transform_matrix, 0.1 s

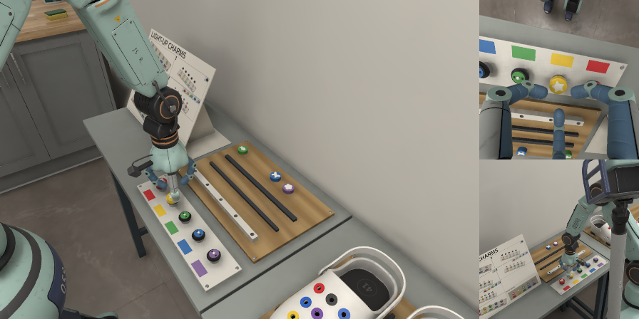R 356 117 43, 0 0 -100, 19 98 0, 39, tips 0 -28 133, 24 14 133, -24 14 133. Base. Camera 240 -521 640, 33 71 -63, 90 -43 -2
matrix: -0.981 0.194 0.001 0.356 0.194 0.981 0.002 0.117 0.000 0.003 -1.000 0.043; gripper: 0.039; thumb: 0.000 -0.028 0.133; index: 0.024 0.014 0.133; middle: -0.024 0.014 0.133
base: 0.000 0.000 0.000

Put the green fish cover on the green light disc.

matrix: -0.978 0.208 -0.001 0.395 0.208 0.978 -0.002 0.136 0.001 -0.002 -1.000 0.045
